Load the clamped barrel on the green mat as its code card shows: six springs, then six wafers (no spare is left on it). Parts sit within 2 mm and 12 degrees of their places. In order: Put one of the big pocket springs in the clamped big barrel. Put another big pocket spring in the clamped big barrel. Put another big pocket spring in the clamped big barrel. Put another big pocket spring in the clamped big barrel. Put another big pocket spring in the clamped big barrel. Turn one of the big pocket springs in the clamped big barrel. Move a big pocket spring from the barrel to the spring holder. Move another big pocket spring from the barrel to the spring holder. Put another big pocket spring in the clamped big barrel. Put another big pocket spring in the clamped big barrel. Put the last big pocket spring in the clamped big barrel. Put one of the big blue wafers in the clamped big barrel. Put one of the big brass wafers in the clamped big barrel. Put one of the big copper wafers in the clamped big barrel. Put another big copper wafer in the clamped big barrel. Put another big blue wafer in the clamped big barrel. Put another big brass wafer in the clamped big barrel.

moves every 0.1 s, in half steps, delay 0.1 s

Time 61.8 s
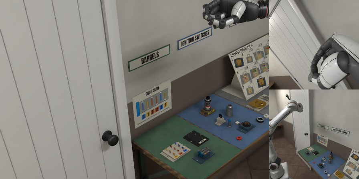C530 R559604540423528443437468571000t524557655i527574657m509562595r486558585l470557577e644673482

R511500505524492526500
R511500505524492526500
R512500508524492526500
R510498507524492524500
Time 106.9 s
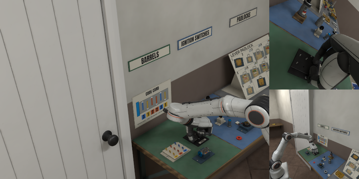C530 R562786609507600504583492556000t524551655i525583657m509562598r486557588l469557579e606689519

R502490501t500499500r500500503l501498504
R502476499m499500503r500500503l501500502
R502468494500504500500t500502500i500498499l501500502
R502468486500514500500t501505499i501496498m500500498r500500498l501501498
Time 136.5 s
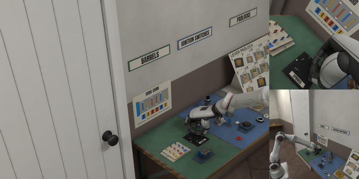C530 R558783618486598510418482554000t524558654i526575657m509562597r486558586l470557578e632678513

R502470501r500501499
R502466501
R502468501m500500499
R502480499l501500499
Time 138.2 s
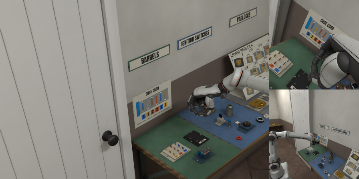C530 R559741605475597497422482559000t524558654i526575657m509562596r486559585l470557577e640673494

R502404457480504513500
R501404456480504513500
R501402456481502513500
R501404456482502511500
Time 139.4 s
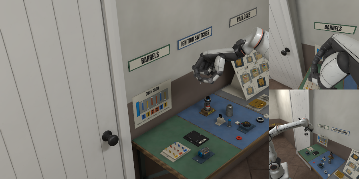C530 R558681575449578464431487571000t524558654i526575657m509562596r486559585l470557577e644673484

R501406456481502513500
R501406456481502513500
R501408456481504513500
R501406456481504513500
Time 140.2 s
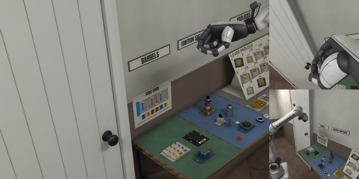C530 R557639555434555449437495577000t524558654i526575657m509562596r486559585l470557577e644673485

R501408456481504513500
R500410458481504513500
R501418461483502514500
R502432467486502512500
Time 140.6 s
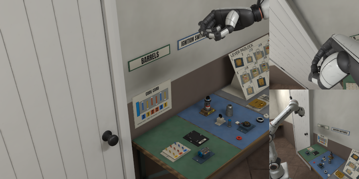C530 R557615543427540444439500579000t524558654i526575657m509562596r486559585l470557577e643673490

R501450477489502509500
R500466485492500506500
R500484494
hold
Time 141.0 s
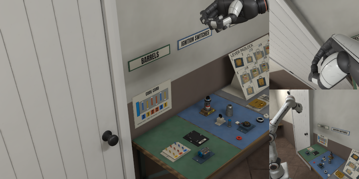C530 R556606539425533443440502580000t524558654i526575657m509562596r486559585l470557577e642673492

R502498499499500502500
R502498501
hold
R503500503503498505500
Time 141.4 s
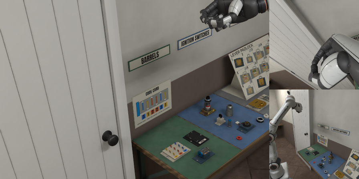C530 R556605538425532442440502580000t524558654i526575657m509562596r486559585l470557577e642673492

R506500502508498509500
R508498502514496515500
R510498503520494518500
R510500507523494521500
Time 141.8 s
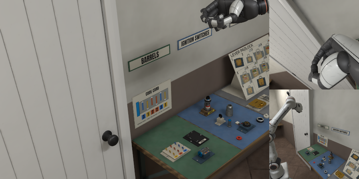C530 R557605539424530443438493578000t524558654i526575657m509562596r486559585l470557577e643673488

R511498505524492524500
R511498505524492524500
R511498505524492526500
R513500506524492526500
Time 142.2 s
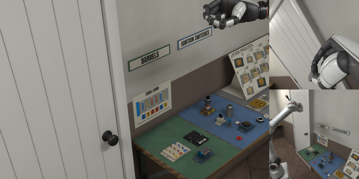C530 R559605540422528444437469571000t524558654i526575657m509562596r486559585l470557577e644673482

R512500508524492526500
R510498507524492524500
R511498505524492524500
R511500505525490526500
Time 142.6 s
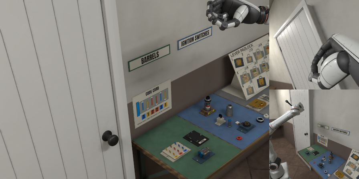C530 R561604541421525444441444559000t524558654i526575657m509562596r486559585l470557577e645673480

R510500507524490526500
R510498509524492524500
R511498505524490524500
R511498505524490524500
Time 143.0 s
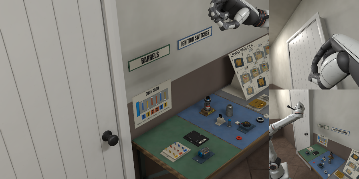C530 R563604543420521444450424542000t524558654i526575657m509562596r486559585l470557577e644673482

R510498507524490526500
R509498505522492523500
R507500504518492518500
R506498502513494512500
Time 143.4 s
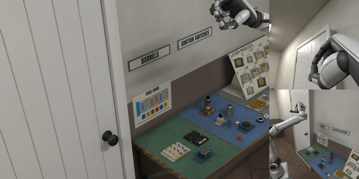C530 R565603544420517442464410523000t524558654i526575657m509562596r486559585l470557577e643673488

R503498503508496509500
hold
R502500499
hold
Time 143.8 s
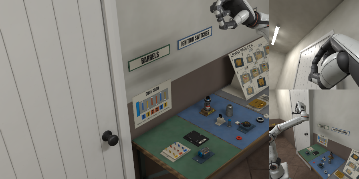C530 R566603545421516441469406516000t524558654i526575657m509562596r486559585l470557577e642673492

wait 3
R502500501
R502500501502500501500
hold
hold
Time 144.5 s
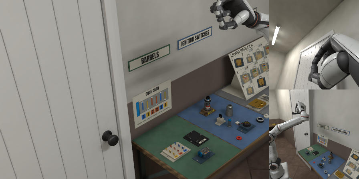C530 R566603545421516441469406515000t524558654i526575657m509562596r486559585l470557577e642673492

R501516502499502496500
R502534507500506492500
R503552509502510488500
R503568511503512484500
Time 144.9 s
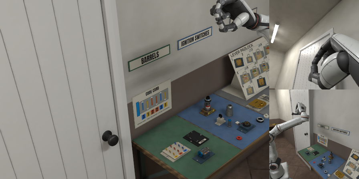C530 R566607546420518443467407516000t524558654i526575657m509562596r486559585l470557577e643673490

R502582515502512480500
R501592519503514476500
R501596519503516476500
R501596519503516476500
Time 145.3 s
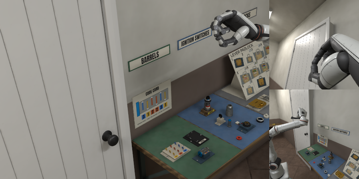C530 R566626550418529452457412520000t524558654i526575657m509562596r486559585l470557577e644673482

R499596518504516474500
R499596518504516474500
R499596518504516474500
R498594520504516474500
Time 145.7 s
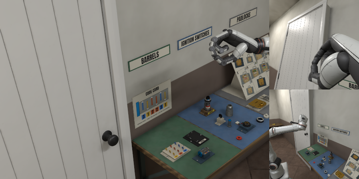C530 R565648555418544463445420526000t524558654i526575657m509562596r486559585l470557577e644674475

R498596520504516474500
R499598518505516476500
R499598518503516476500
R499594518503516476500
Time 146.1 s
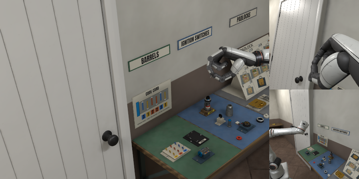C530 R565673560424560475435432533000t524558654i526575657m509562596r486559585l470557577e645675468

R498596520503516476500
R498596520503518476500
R496596520503518476500
R497596518503518476500
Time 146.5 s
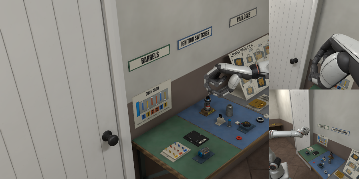C530 R565693565432571483429442540000t524558654i526575657m509562596r486559585l470557577e646676465

R496598520503518476500
R496596520503518476500
R496596520505518476500
R496596520505518476500
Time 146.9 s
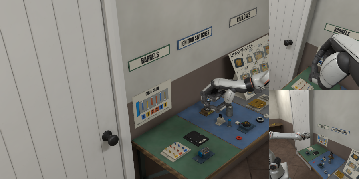C530 R564718571446584493426456550000t524558654i526575657m509562596r486559585l470557577e649676462

R496598520502518478500
R496598520502516478500
R496598520504516478500
R495598517504516480500
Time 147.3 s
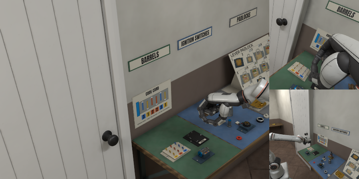C530 R564738575458591498426467558000t524558654i526575657m509562596r486559585l470557577e651676464

R495598515503514482500
R496598513505512485500
R497586510503508490500
R499572504502506494500
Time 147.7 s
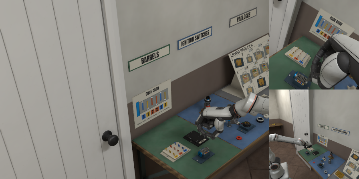C530 R564760579471596503428476565000t524558654i526575657m509562596r486559585l470557577e651675470

R501550502
R500534500
R500522500
R501518498
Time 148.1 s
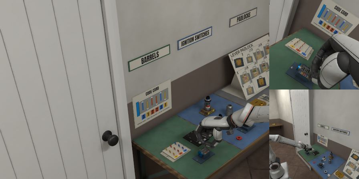C530 R563772580474596504429478567000t524558654i526575657m509562596r486559585l470557577e649674476

hold
hold
R502498501
hold
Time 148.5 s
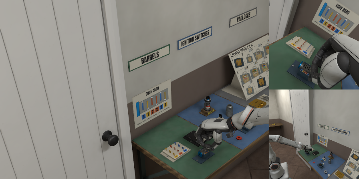C530 R563775580474596505429478567000t524558654i526575657m509562596r486559585l470557577e648674477

hold
R500500500
R500502500
hold
R502502501
R502502501
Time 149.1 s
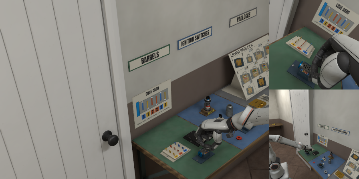C530 R563775580474596505429478567000t524558654i526575657m509562596r486559585l470557577e648674477

R500502500
R501502498
R501504498
R502504501
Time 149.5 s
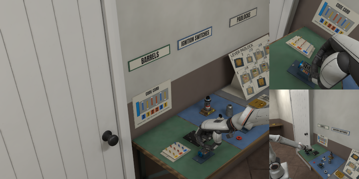C530 R563776580474596505429478567000t524558654i526575657m509562596r486559585l470557577e648674477

R502504501
hold
hold
hold
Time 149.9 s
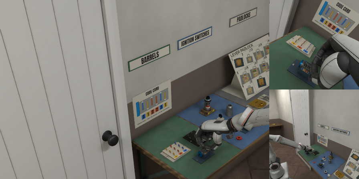C530 R563777580474596505429478567000t524558654i526575657m509562596r486559585l470557577e648673478

hold
Rt500501500i500498499m500500501l500500501
Rt501498500i500502499m500500503r499500503l500499502
Rt500494500i499507500l500500504
Rt500493500i499508500m500500503r500500503l500500504
Rm500500503r500500503l500500504
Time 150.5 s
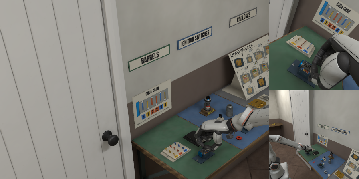C530 R563777580474596505429478567000t524555654i526578656m509562598r486559588l469556580e648673478

Rm500500503r500500503
Rm499500503r500500503l501500502
Rm499500503r500499502l501499501
R500492500m500500503r500499502l501499501
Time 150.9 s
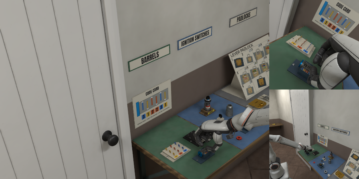C530 R563777580474596505429478567001t524550654i525584657m509562602r486559592l469556584e648673478

R500480500m500500503
R498474508502496499500r500499501
R495478517506490493500
R489484528508486488500
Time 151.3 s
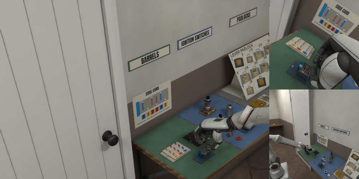C530 R563774580474596505428477566001t524550654i525584657m509561605r486557593l470555585e648674477

R485484535511484484500
R482488547510486486500
R480498561507490492500
R476510574
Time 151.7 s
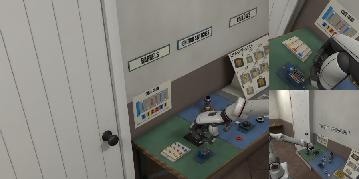C530 R561771588484598510419481556001t524550654i525584657m509561605r486557594l470555585e644673484

R473516582
R473516584502500501500
R473516582
R476518574
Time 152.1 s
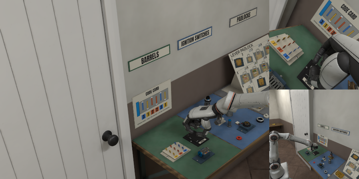C530 R555774606486599509417483554001t524550654i525584657m509561605r486557594l470555585e636675501

R482522561
R488524540
R492524519
R497516503
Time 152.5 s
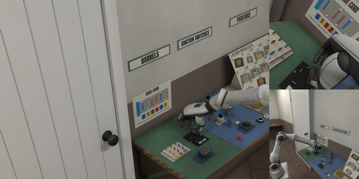C530 R551779619486599509417483554001t524550654i525584657m509561605r486557594l470555585e630679515

R501506498
hold
hold
hold
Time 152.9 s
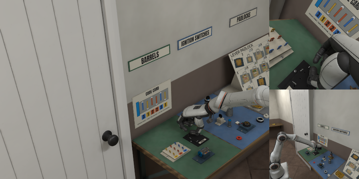C530 R550782620486598510418482554001t524550654i525584657m509561605r486557594l470555585e629679516

R501502496
R500504494
R498506493
R498506493
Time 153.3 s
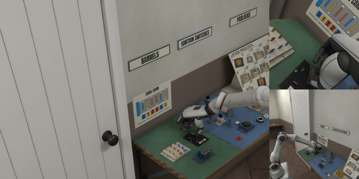C530 R550783619485598511418482554001t524550654i525584657m509561605r486557594l470555585e629679516

R498506493
R498506493
hold
hold
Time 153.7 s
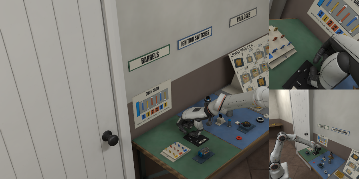C530 R549784618485598511418482554001t524550654i525584657m509561605r486557594l470555585e629679516

hold
Rt500505500i500495500
hold
Ri500495500
Rt500503500i501494499
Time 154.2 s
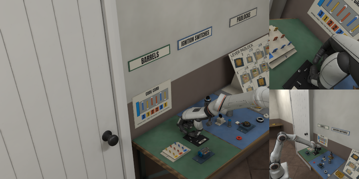C530 R549784618485598511418482554000t524555654i526580657m509561605r486557594l470555585e629679516

Rt500503500
Rt500503500i501495500m499501500
Rt500499500i501500500
Rt501502499i501497499m499500498r500500498l500501499
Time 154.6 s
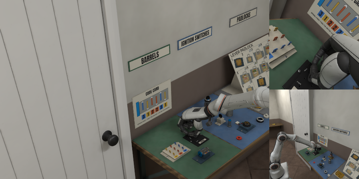C530 R549784618485598511418482554000t524557655i527576657m508562605r486557594l470555585e629679516

Rm500500496r500500496l501501497
Rm500500495r500500496l501500496
Rt500502499i499498499m501500495r500500496l501501496
Rm501500496r500501496l500501497
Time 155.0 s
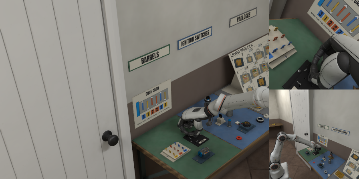C530 R549784618485598511418482554000t525557654i527575657m508562601r486557590l470556581e629679516

Ri500498499m501500497l500501497
R501496498m500500498r500502498
hold
Rm500500499
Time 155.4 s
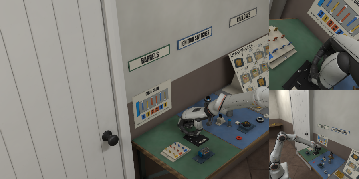C530 R549784618485598511418482554000t524557654i527575657m509562597r486558586l470557578e629679516

Rr499500499
hold
hold
hold
R502496501
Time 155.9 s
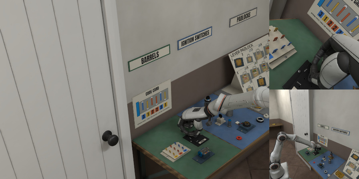C530 R549784618485598511418482554000t524557654i527575657m509562596r486558585l469557578e629679516

R504494501
R502492499
R502492499
R502490499
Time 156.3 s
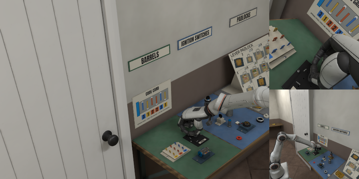C530 R549783619485598511418482554000t524557654i527575657m509562596r486558585l469557578e629679515

R502480501
R502468501
R502464501
R504468501
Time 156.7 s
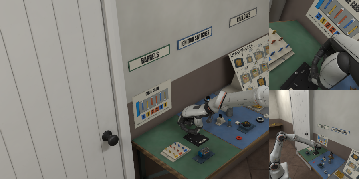C530 R549780619485598511418482554000t524557654i527575657m509562596r486558585l469557578e630679514

R504482499
R502494499
hold
Rr500500501
hold
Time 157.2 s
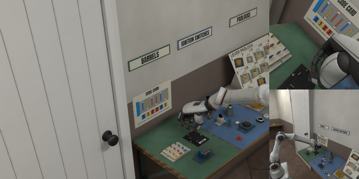C530 R550776619486598511418482554000t524557654i527575657m509562596r486558586l469557578e631678513

R502506501t500500499i499501499m500500502r500500502l501500502
R505516504t500496500i499505500m500499505r500498504l501498504
R505520504t500493500i499508500m500498506r500497505l501497504
R503518503499500502500m500499505r500498504l501498504
R502514501m499500503r500500503l500500502
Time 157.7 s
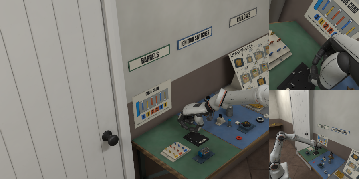C530 R550779620486598510418482554000t524553654i526579656m509561601r486556590l470555581e630679514

R502512499i500502500m499501502r500501502
Rm500501502r500501502l500501501
hold
R502498499
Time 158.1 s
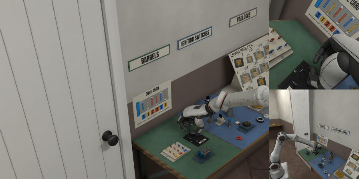C530 R550782620485598510418482554001t524550654i526584656m509561604r486557593l470555584e630679516

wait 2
R499502496
R497506495
R498508493
R498506493
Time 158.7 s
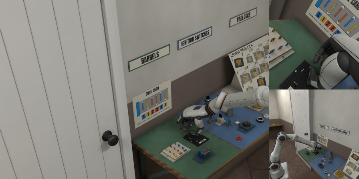C530 R550782620485598510418482554002t524550654i526584657m509561605r486557594l470555584e629679516

R498506493
R499504496
R501502496
hold
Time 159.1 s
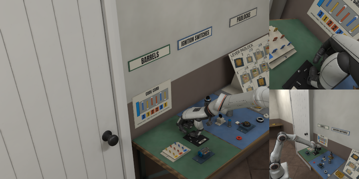C530 R549784618485598510418482554002t524550654i526584657m509561605r486557594l470555584e629679516

R501498498
hold
Rt500503500i500497500
Rt500505500i500495500
hold
Rt500503500i500495500
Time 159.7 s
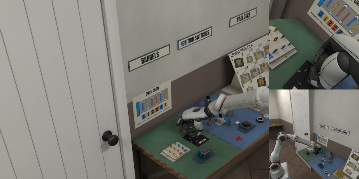C530 R549784618485598510418482554000t524552654i526582657m509561605r486557594l470555584e629679516

Rt500503500i501495500
Ri501495500
Rt500503500
Rt500504500i500498500
